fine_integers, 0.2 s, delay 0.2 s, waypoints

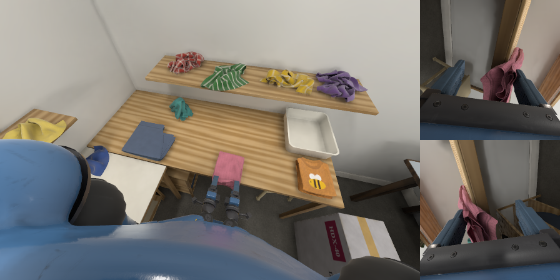R 377 -66 760, 95 -1 -33, -33 1 -95, 88. L 378 56 760, 94 -1 -33, 33 -1 94, 88. Base. Camera 100 17 1610, 56 14 -82, 24 -97 0
37702,-6637,76045,-14412,14610,-10403,8825,37817,5584,76042,14635,14423,10242,8753,0,0,0

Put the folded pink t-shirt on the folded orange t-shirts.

38333,-6686,77845,-14356,14549,-10458,7477,38448,5536,77842,14567,14372,10275,7252,-43,0,0
